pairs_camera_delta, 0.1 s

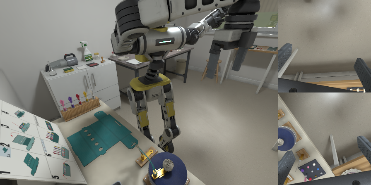R 270 -71 407, 4 86 50, 91 -25 34, 110. L 474 -245 655, 4 86 50, 91 -25 34, 110. Base. Camera 1294, -4 -86 -50

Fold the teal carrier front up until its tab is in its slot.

R: position x=+0 y=-1 z=+1 rotation rx=-0.1 ry=+0.0 rz=+0.0 | L: position x=+0 y=-1 z=+1 rotation rx=-0.1 ry=+0.0 rz=+0.0 | base forward=+41 left=+0 turn_left=+0.1
